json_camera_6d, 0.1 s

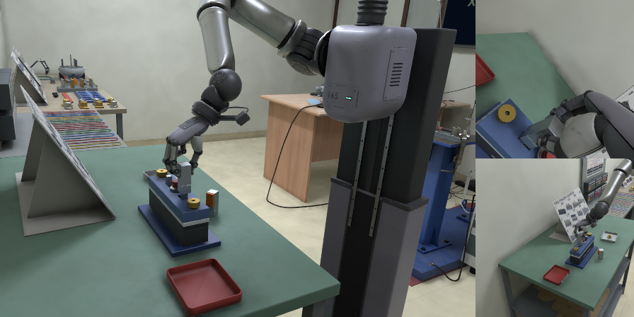R -113 27 811, -5 95 30, -87 11 -49, 15, tips 13 25 104, 18 53 105, 5 53 105, -8 35 47. Base. Camera 436, 5 -95 -31
{"arm": {"position": [-0.113, 0.027, 0.811], "rotation": [0.499, 0.288, -0.818, -0.865, 0.108, -0.490], "gripper": 0.015, "thumb": [0.013, 0.025, 0.104], "index": [0.018, 0.053, 0.105], "middle": [0.005, 0.053, 0.105], "ring": [-0.008, 0.035, 0.047]}, "base": [0.000, 0.000, 0.000]}

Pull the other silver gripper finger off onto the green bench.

{"arm": {"position": [-0.107, 0.013, 0.807], "rotation": [0.487, 0.289, -0.824, -0.872, 0.105, -0.479], "gripper": 0.001, "thumb": [0.016, 0.055, 0.089], "index": [0.017, 0.038, 0.099], "middle": [0.005, 0.035, 0.096], "ring": [-0.008, 0.036, 0.047]}, "base": [0.000, 0.000, 0.000]}
